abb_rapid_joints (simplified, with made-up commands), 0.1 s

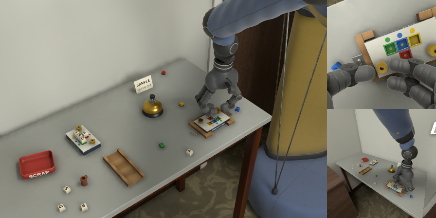R joints 98 21 133 138 49 -26 -156, 244 -545 26, -1 0 -100, 17 -98 0, 18, tips 0 -21 158, 15 20 160, -15 19 160. Torso joints 786. Camera 1293 -825 919, -77 7 -64, 9 100 0
MoveAbsJ [98.5,21.2,132.8,137.6,49.3,-25.7,-155.9], v10, fine, tool0;
g_MoveTo 17.7;
Set_thumb [0.0,-20.8,158.5];
Set_index [15.2,19.5,160.1];
Set_middle [-15.2,19.2,159.9];
Set_torso [785.7];

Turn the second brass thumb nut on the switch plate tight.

MoveAbsJ [98.0,20.6,132.4,137.5,50.1,-25.7,-168.5], v30, fine, tool0;
g_MoveTo 17.9;
Set_thumb [0.0,-21.5,158.5];
Set_index [15.2,19.4,160.3];
Set_middle [-15.2,18.7,159.8];
